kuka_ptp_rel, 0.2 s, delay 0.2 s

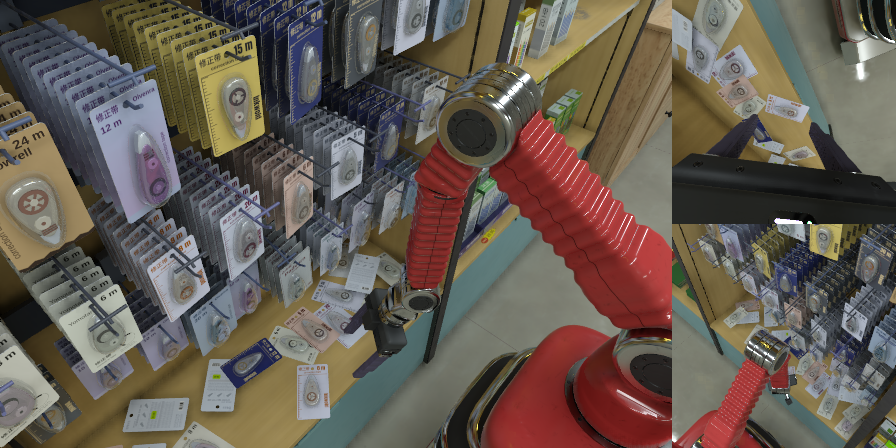R joints -6 48 130 -35 -24 -14, 487 115 178, 34 27 -90, -79 60 -12, 96. Camera 99 581 1188, 49 -51 -71, -73 -68 -1

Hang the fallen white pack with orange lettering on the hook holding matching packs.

PTP_REL {A1 0.69, A2 6.52, A3 -3.39, A4 -0.27, A5 -7.70, A6 1.62}
